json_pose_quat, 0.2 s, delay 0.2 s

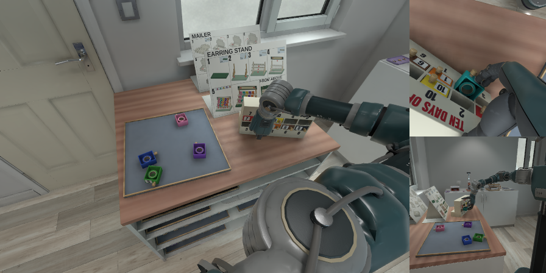R 269 -612 933, 48 -71 -51, -29 42 -86, 95, tips 16 -14 122, 24 96 125, 6 96 125, -10 40 67, -22 39 59. Base. Head -50 48. Camera 100 -65 1419, 43 -51 -74, -77 -64 0
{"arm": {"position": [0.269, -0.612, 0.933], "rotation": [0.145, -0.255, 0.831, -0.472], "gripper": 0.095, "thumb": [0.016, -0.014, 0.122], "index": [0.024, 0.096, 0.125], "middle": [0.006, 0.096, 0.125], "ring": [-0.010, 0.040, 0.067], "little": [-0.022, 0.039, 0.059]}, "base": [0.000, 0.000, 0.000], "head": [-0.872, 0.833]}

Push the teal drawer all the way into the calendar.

{"arm": {"position": [0.269, -0.615, 0.930], "rotation": [0.152, -0.252, 0.818, -0.494], "gripper": 0.080, "thumb": [0.014, 0.012, 0.125], "middle": [0.006, 0.095, 0.126], "little": [-0.021, 0.040, 0.059]}}
